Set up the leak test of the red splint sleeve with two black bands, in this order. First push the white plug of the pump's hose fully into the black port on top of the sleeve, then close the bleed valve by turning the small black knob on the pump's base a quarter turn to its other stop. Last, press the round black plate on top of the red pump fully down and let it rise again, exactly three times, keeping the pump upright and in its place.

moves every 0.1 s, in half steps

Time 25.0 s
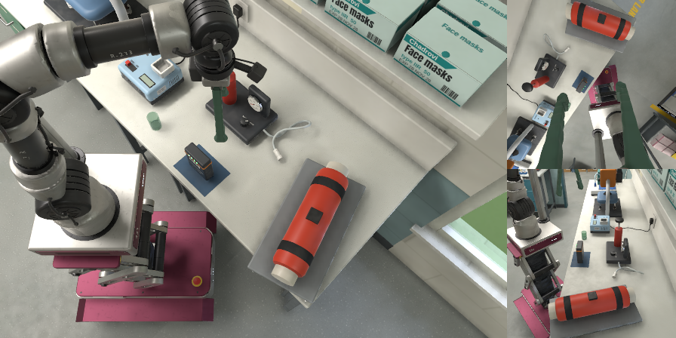C567 R486678356500600500500500400096e399618334

R496500500500500500497
R500512504500504500500
R508534511499510498494
R517560520498518496500
R524582528498526496494
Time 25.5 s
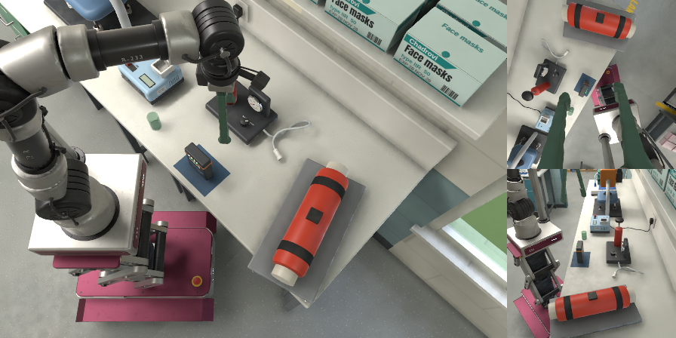C567 R489686358500600499492499400088e401619335

R528592532498530496500
R531598533500530496495
R531596533500530496500
R528598532497532495494
R528596532497530495500
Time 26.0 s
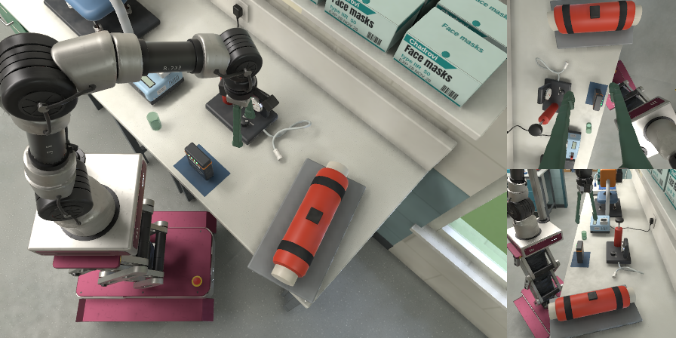C567 R498712367502600496465497407071e413622340

R529600534499530494495
R531600533499530494500
R532598531499532494494
R530598532500532496500
R528598532500530496495
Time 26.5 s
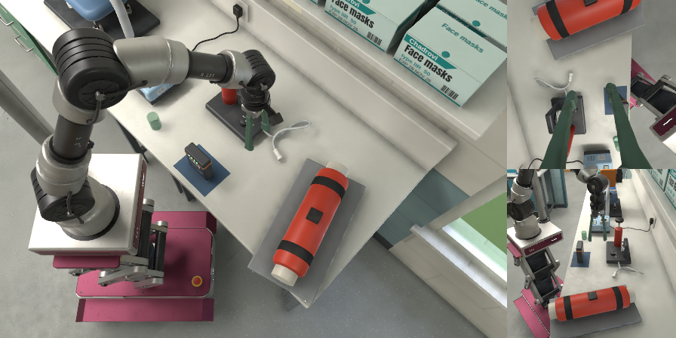C567 R507739375504600493439497421060e429630350

R531600533499530494500
R531598533497530495494
R529596534497530495500
R530596532499530494497
R530600532499528494500
